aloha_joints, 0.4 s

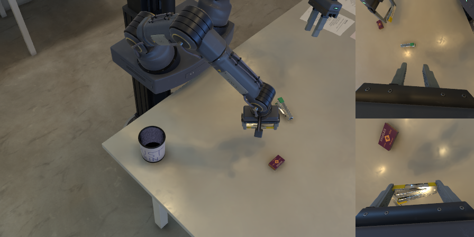R joints -4 52 4 90 -11 40 66, 510 -77 843, -3 28 -96, -78 -61 -15, 94. L joints -3 17 -10 93 4 70 51, 455 232 1057, 2 -35 -94, -86 48 -19, 36. Torso joints 523. Base. Camera 864 -846 1923, -43 43 -79, 71 70 0
[-0.055, 0.293, -0.182, 1.624, 0.064, 1.213, 0.886, 0.33, -0.066, 0.902, 0.071, 1.578, -0.183, 0.707, 1.151, 0.86, 0.523, 0.000, 0.000, 0.000]

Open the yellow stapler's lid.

[-0.053, 0.418, -0.220, 1.628, 0.364, 1.131, 1.370, 0.33, -0.089, 0.807, 0.081, 1.750, 0.150, 0.460, 1.559, 0.77, 0.523, 0.000, 0.000, 0.000]
